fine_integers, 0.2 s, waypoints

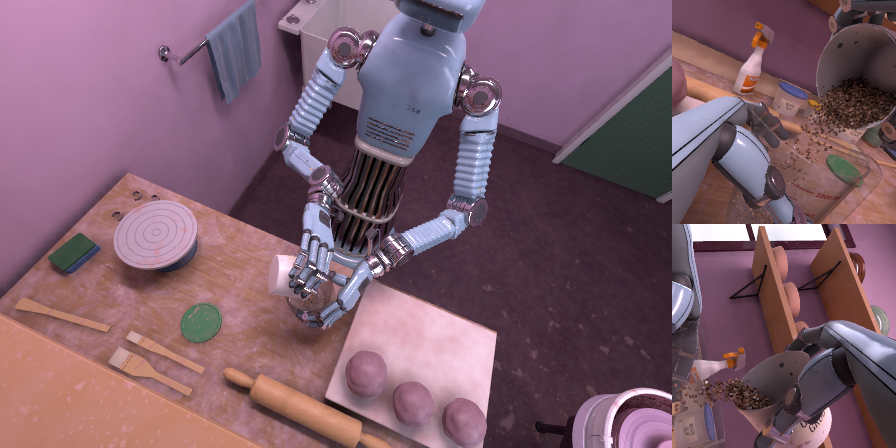R 646 -52 213, 78 -34 -53, 62 55 56, 91, tips 17 36 130, 25 144 128, 6 143 128, -12 140 123, -28 142 106. L 636 -18 91, 8 -90 -43, -100 -8 0, 105, tips 16 -30 127, 24 -152 126, 6 -151 127, -11 -148 122, -28 -148 106. Camera 848 42 850, -49 -9 -87, -38 92 12
64602,-5192,21327,11451,17987,1760,9079,1681,3624,12953,2523,14383,12839,650,14323,12755,-1150,14049,12280,-2773,14202,10637,63590,-1763,9104,16013,-14741,10169,10532,1644,-2994,12661,2448,-15234,12643,646,-15116,12664,-1137,-14808,12211,-2774,-14805,10633

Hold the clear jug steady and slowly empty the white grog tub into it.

64449,-4833,21327,11031,17758,1390,7607,1592,4081,12994,2533,13688,12943,646,14144,12751,-1149,13965,12302,-2773,14205,10632,63565,-1748,9161,16123,-14765,10109,9046,1695,-3857,12763,2386,-14580,12816,648,-14669,12828,-1131,-14666,12246,-2718,-14852,10622
